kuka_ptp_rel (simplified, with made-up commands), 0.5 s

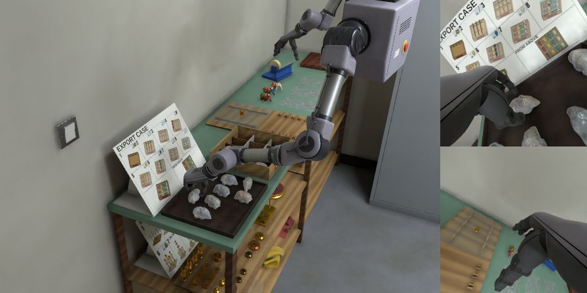R joints -47 140 122 8 -28 133, 507 -299 345, 0 0 -100, 100 0 0, 96, tips 15 -12 123, 26 105 124, 5 106 125, -16 106 122, -40 102 103. L joints -9 33 80 25 -29 13, 430 527 51, 12 2 -99, -97 -21 -12, 25, tips 15 -19 125, 23 -74 126, 5 -44 74, -11 -40 66, -27 -38 59. Torso joints 670. Base. Camera -467 1587 1081, 51 -69 -51, -81 -59 0

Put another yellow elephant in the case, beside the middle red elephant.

R: PTP_REL {A1 0.03, A2 -0.06, A3 0.00, A4 0.07, A5 0.01, A6 -0.13}
L: PTP_REL {A1 0.59, A2 -0.66, A3 -1.32, A4 0.26, A5 0.68, A6 -1.08}
L: GRIP(13.2)
L: SET_thumb({thumb_x 0.0, thumb_y -7.6, thumb_z 0.0})
L: SET_index({index_x 0.1, index_y 4.4, index_z 0.1})
